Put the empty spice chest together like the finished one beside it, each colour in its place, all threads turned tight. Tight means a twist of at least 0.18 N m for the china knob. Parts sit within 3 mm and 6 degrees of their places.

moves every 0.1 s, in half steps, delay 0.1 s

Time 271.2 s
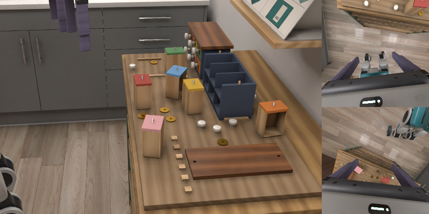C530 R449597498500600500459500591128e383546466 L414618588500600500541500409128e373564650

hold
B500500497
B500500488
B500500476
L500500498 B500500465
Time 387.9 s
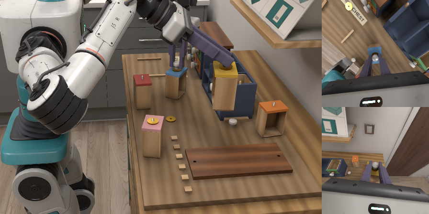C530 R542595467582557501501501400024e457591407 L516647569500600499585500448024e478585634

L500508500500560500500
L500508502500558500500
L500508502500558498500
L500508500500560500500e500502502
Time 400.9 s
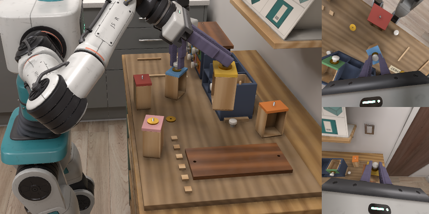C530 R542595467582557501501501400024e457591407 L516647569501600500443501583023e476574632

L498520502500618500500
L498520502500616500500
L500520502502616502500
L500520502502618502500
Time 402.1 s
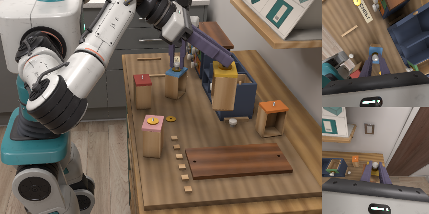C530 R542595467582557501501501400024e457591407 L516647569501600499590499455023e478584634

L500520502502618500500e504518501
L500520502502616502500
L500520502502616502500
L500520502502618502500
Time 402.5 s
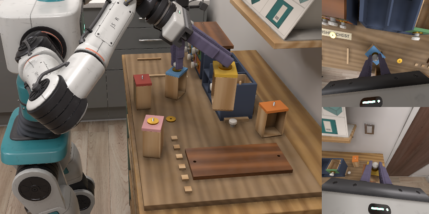C530 R542595467582557501501501400024e457591407 L516647569501600499523499403023e479586634

L500520502502620500500
L500520502502620500500
L498518502502610502500
L498518502502570502500
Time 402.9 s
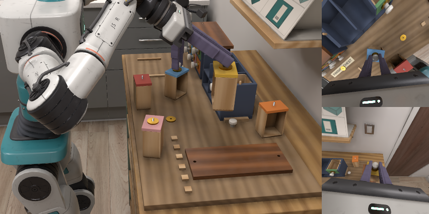C530 R542595467582557501501501400024e457591407 L516647569501600499441500419024e479589634

L498518502502528502500
hold
hold
hold
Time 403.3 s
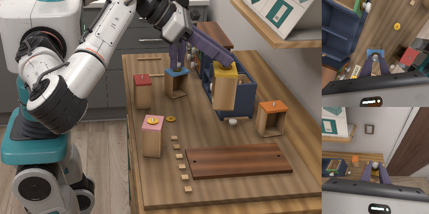C530 R542595467582557501501501400024e457591407 L516648569501600500426500433024e479590634

L498506502e500496498
L498494502500496502500e498488500
L498492500500464502500
L500494500500428500500
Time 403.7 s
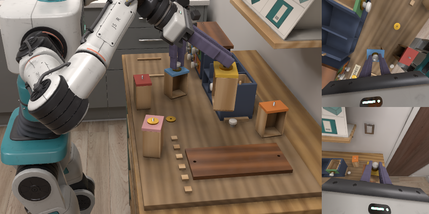C530 R542595467582557501501501400024e457591407 L516647569500600500434500425024e479588634

L500498500500412500500
L500500500500408500500
L500500500500408500500
L500500500500408500500
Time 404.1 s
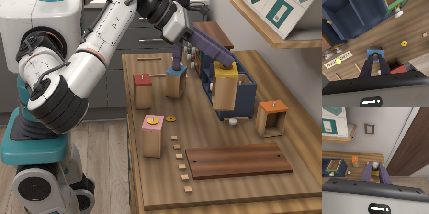C530 R542595467582557501501501400024e457591407 L516647569500600500497500400024e479587634

L500500500500408500500e496484499
L500500500500410500500
L500498500500410500500
L500500500498408500500
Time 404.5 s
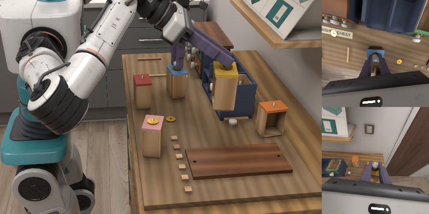C530 R542595467582557501501501400024e457591407 L516647569500600500561500421024e478584634

L500502500500408500500
L500504500500416500511
L500502498500448500500
L500502500500482500500
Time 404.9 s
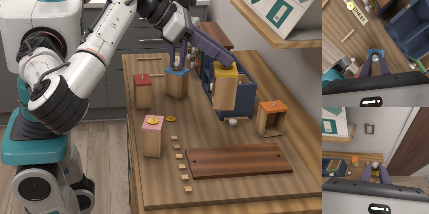C530 R542595467582557501501501400024e457591407 L516647569500600500594500467024e478583633

hold
hold
hold
L498500500498502502500
L498498500489512505500
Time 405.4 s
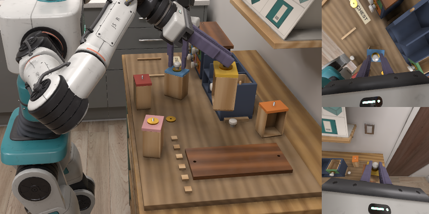C530 R542595467582557501501501400024e457591407 L516647569500600500595500468035e478583634

L500498498479522509500
L498500498463526517500
L497500495450524525500
L497498495441514532500
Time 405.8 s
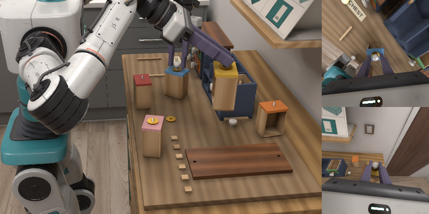C530 R542595467582557501501501400024e457591407 L516647568489597480588501453035e475592641

L497498495436506535500e486566528
L499498496441502534500
L499496496447500531500
L497498495460500523500
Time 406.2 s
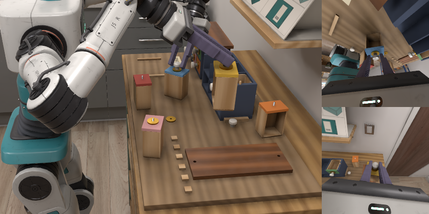C530 R542595467582557501501501400024e457590406 L515646568465572441586500449035e474606644

L498498498474500514465
L498498500487500508500
L500500500
hold
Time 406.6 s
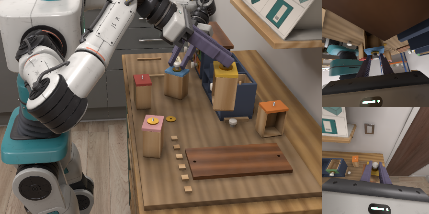C530 R542595467582557501501501400024e457590406 L515646567458557429586500449035e474610643

hold
hold
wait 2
R497502506504502501500 L498498502
R494506513510506501500 L495494503
